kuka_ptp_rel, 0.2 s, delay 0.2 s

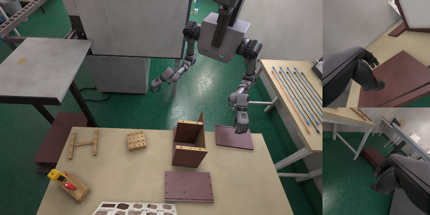R joints -23 0 120 -29 -67 49, 338 -344 775, 7 -2 -100, 71 -70 7, 17, tips 15 31 124, 22 63 125, 5 63 125, -11 40 66, -27 37 59. L joints -27 16 127 -20 -56 44, 376 378 843, 27 12 -96, -86 -42 -29, 50, tips 15 -14 125, 23 -79 126, 5 -80 125, -14 -79 122, -36 -83 109. Torso joints 431. Base. Camera 1184 207 1855, -53 -30 -79, -53 85 3

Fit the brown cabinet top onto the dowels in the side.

R: PTP_REL {A1 0.03, A2 -0.08, A3 -0.02, A4 -0.04, A5 0.02, A6 -0.04}
R: GRIP(17.3)
L: PTP_REL {A1 -5.02, A2 1.43, A3 -5.71, A4 -22.25, A5 8.71, A6 23.99}
L: GRIP(40.2)
L: SET_thumb({thumb_x 0.0, thumb_y -3.5, thumb_z -1.0})
L: SET_index({index_x -0.2, index_y 0.9, index_z -1.0})
L: SET_little({little_x 0.6, little_y 2.6, little_z 0.0})
